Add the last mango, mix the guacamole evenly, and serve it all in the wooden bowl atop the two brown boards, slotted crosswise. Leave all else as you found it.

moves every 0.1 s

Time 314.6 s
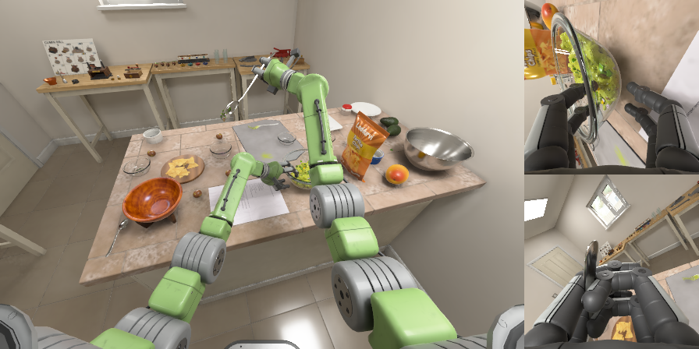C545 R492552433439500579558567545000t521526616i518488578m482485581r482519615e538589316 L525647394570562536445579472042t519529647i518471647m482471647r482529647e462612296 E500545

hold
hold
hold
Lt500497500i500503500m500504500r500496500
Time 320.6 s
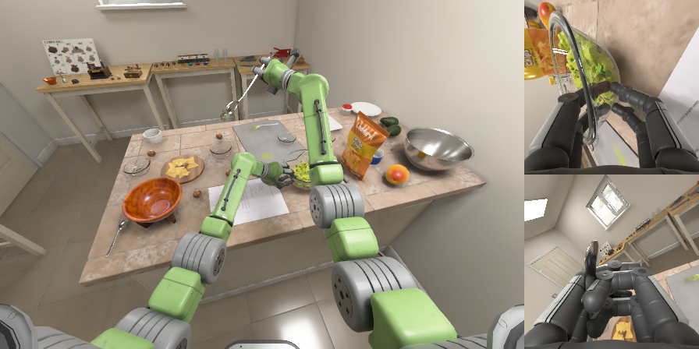C545 R492552433439500579558567545000t521526616i518488578m482485581r482519615e538590316 L525647393569563536444578472000t519504645i518490647m482489646r482507646e462611296 E500545

hold
hold
hold
hold
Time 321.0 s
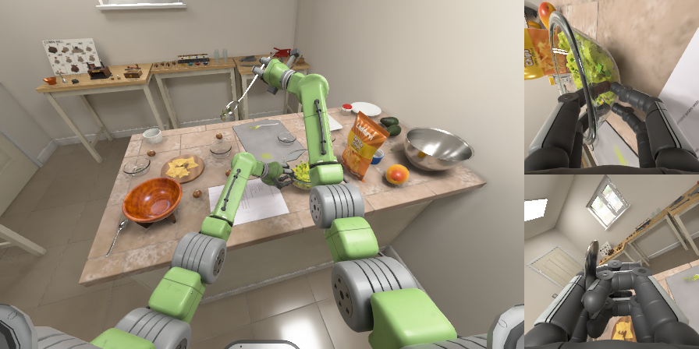C545 R492552433439500579558567545000t521526616i518488578m482485581r482519615e538590316 L525647393569563536444578472000t519504645i518490647m482489646r482507646e462611296 E500545

hold
hold
hold
hold
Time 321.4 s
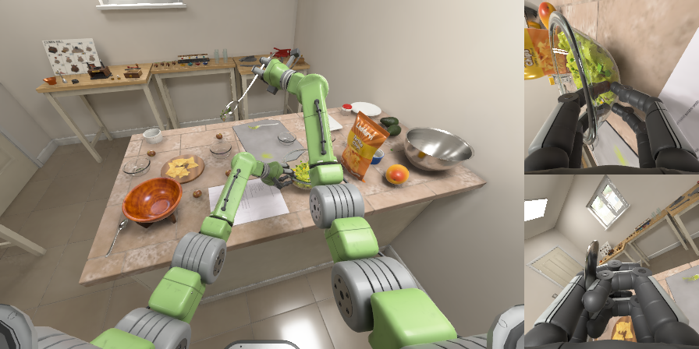C545 R492552433439500579558567545000t520526616i518488578m482485581r482519615e538590316 L525647393569563536444578472000t519504645i518490647m482489646r482507646e462611296 E500545

hold
hold
hold
hold
